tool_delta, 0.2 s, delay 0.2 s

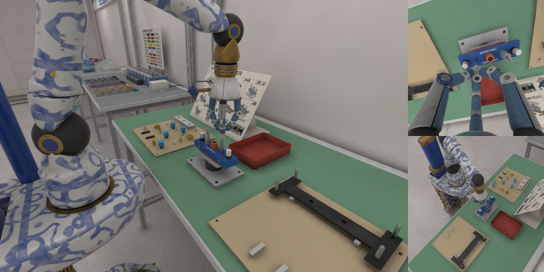R 53 246 560, -2 100 3, 19 -3 98, 12, tips 0 -13 147, 13 8 147, -11 7 146. Base. Camera 1269, -1 44 90, 100 1 0

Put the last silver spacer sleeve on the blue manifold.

R500500510500500500488t501508496i485491491m510496495 B500500500
